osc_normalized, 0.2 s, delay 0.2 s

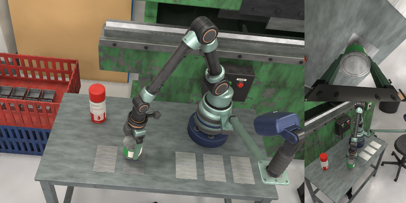R 316 163 59, 9 5 -99, -46 89 0, 69. Camera 294 854 1013, -4 -70 -71, -100 -4 9

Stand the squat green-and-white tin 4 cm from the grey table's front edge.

[0.030, 0.156, -0.088, -0.002, 0.002, 0.068, -0.53]
